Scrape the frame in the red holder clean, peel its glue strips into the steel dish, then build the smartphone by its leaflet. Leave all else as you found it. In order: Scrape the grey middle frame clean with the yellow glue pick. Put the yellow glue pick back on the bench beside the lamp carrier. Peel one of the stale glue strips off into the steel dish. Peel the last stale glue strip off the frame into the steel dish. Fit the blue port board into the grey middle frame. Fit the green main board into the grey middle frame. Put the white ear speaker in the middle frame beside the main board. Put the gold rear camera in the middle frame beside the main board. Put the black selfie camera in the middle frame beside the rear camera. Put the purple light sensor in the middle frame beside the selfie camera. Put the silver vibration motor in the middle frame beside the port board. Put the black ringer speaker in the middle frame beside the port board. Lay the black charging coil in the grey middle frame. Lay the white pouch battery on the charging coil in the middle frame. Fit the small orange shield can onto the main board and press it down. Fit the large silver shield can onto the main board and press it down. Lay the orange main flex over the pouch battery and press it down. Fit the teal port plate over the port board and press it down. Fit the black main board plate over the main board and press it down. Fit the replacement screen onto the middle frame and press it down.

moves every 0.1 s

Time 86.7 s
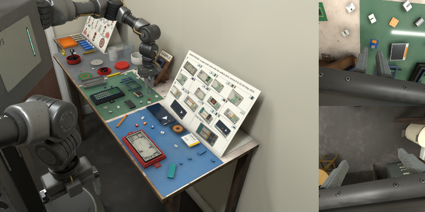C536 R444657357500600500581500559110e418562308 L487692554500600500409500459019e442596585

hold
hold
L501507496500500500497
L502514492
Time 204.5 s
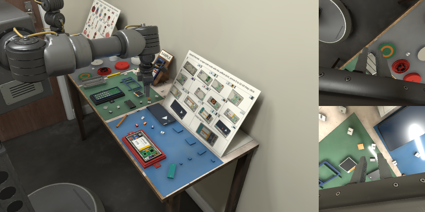C536 R484686531499600499520500402025e485593476 L372664580500600500537500593018e322572605

R502521517
R502517503
R502509499
hold
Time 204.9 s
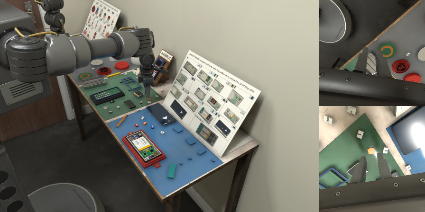C536 R485692536500600500518500402025e480597481 L372664580500600500537500593018e322572605

hold
hold
hold
R504506500500501500497
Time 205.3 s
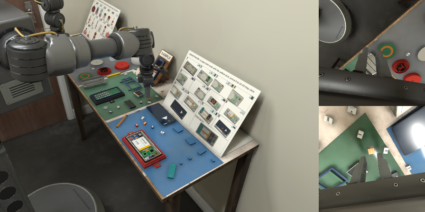C536 R485692536500600500518500402025e480597481 L372664580501600500537500593018e322572605

R507513501
R506516501500501500500
R504514501
R501508500
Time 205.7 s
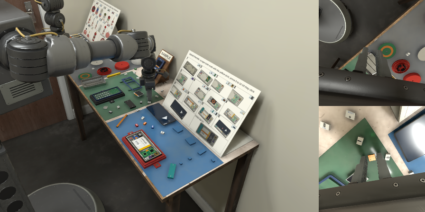C536 R487697536500600500517500401022e477601482 L372664580500600500537500593018e322572605

hold
hold
hold
R500500500500500500497
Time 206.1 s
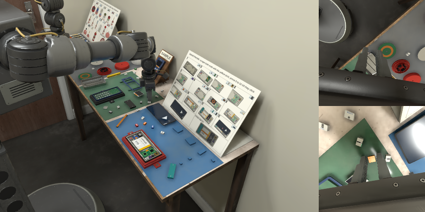C536 R487698536500600500517500402022e477601482 L372664580501600500537500593018e322572605

hold
hold
R500500500500500500497
hold
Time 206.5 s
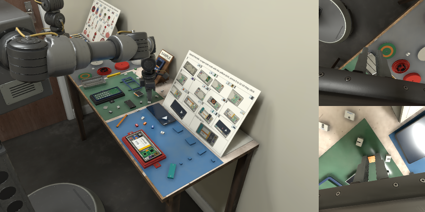C536 R487698536500600500517500402016e477601482 L372664580501600500537500593018e322572605

R500500500500500500497
hold
hold
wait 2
R500488500
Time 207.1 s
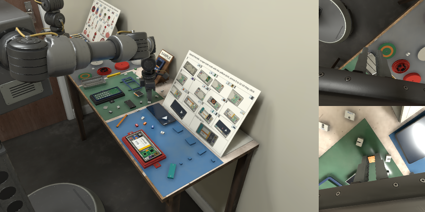C536 R487698536500600500517500402015e477601482 L372664580501600500537500593018e322572605

R500475498
R500466488500499500500
R500467474500497500500
R500478458500495500500e537480459
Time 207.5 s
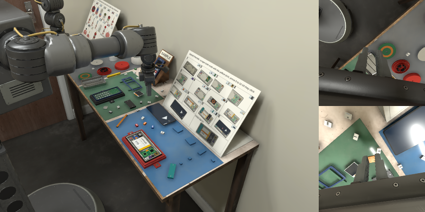C536 R487686530501600500520500402015e484594476 L372664580501600500537500593018e322572605

R501490446500494501500e537487452
R500499440500494501500
R500500439500493501500
R499501440499493500500
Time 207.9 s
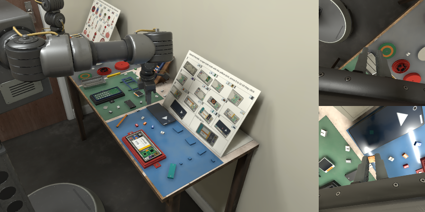C536 R487685508500600501528501404015e498590457 L372664580500600500537500593018e322572605

R499500440499493500500
R499500440499493500500
R500500440500493501500
R500501440500493501500
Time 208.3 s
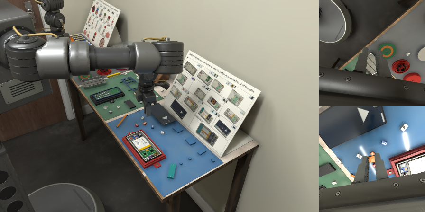C536 R486685485500600501537500407015e505590436 L372664580501600500537500593018e322572605

R500501440499493501500
R499500441499493500500
R499500440499493500500e503496445
R499500440500493500500e500495441
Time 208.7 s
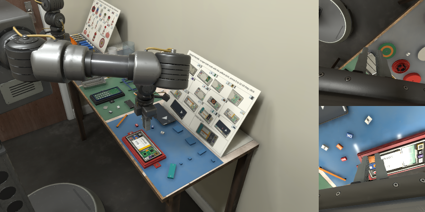C536 R486685462500600500546500411015e507589415 L372664580501600500537500593018e322572605

R499500440500494500500
R499500442500494501500
R499502446499494501500
R500509462500495500500
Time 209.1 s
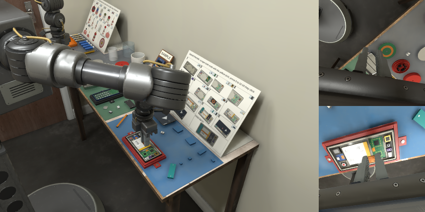C536 R486686440500600500553500415015e504588392 L372664579501600500537500593018e322572605

R500516480
R500514493
R500507498499500500500
hold
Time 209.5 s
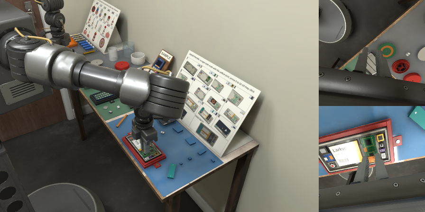C536 R486690437500600500554500416015e503591387 L372664580500600500537500593018e322572605

R500500500
hold
R500502501
R500507501
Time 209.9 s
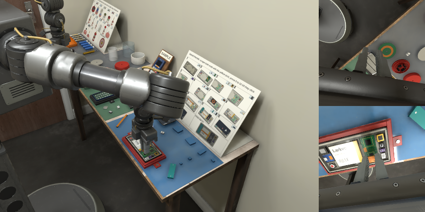C536 R486690437500600500554500416015e503591387 L372664580501600500537500593018e322572605

R500510500
R500510500
R500507500
hold
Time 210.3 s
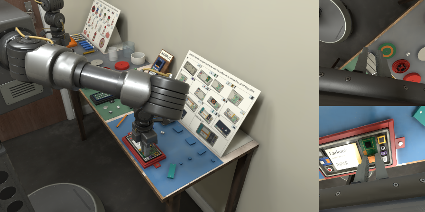C536 R486694437500600500554500416015e503593388 L372664580501600500537500593018e322572605

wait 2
R499500500500500500503
hold
R500499500
R500496500
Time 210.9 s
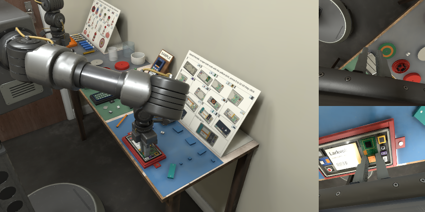C536 R485694437500600500554500416018e503593388 L372664580501600500537500593018e322572605

R500495500500500500482
hold
hold
hold
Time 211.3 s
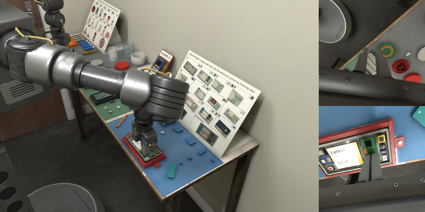C536 R485693437500600500554500416000e503592388 L372664580501600500537500593018e322572605

hold
hold
R500501499
R499504499
R499507499
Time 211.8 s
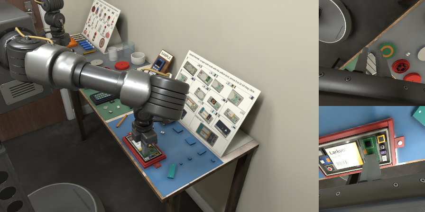C536 R485693437500600500554500416000e503593388 L372664580501600500537500593018e322572605

R499508500
R499507500
hold
hold
hold
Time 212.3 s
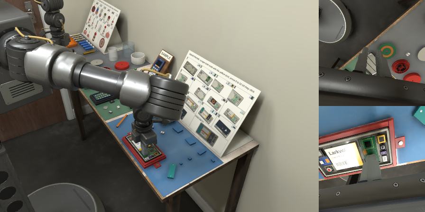C536 R485694437501600500554499416000e503593388 L372664580501600500537500593018e322572605

R499493499
R500481502500500501510e501488499
R502474518501502501506e505483514
R501477536500505500508e510487536
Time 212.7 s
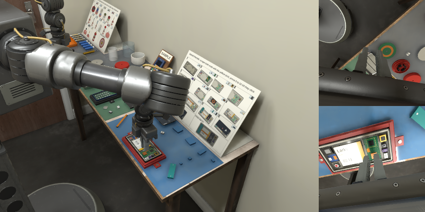C536 R486688441500600501552501415009e503590389 L372664579500600500537500593018e322572605

R498486552500508500500e511495555
R494494558499509500506
R484500557500510500500
R474500553500510500503
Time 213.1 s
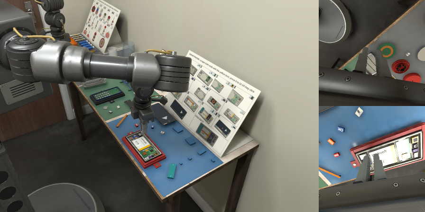C536 R482685462500600500541500409012e507589411 L372664580500600500537500593018e322572605

R465500549500510500500
R460499546500510500503e492505566
R456500543500510500500e488503565
R454500541500510500504e483496568
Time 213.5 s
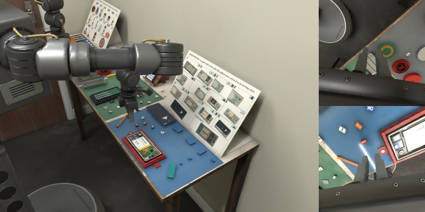C536 R467685480500600500529500404019e505591436 L372664580501600500537500593018e322572605

R452500537500511500500e478495567
R451500534500511500504
R452499536500512500500
R455500540500512500503e467494558
